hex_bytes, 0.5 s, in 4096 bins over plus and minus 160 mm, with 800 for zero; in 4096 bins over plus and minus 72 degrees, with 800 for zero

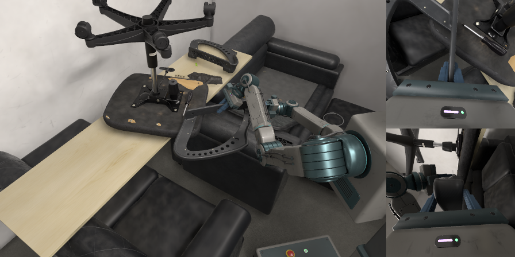R 297 979 1139, -99 -8 -13, -10 98 16, 64. L 125 959 1118, -65 76 -6, -30 -18 94, 11. Camera 1865, 0 70 72, 100 0 0

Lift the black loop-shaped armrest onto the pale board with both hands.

7FC81A7FD8008008008337F07F480F800800800FFF
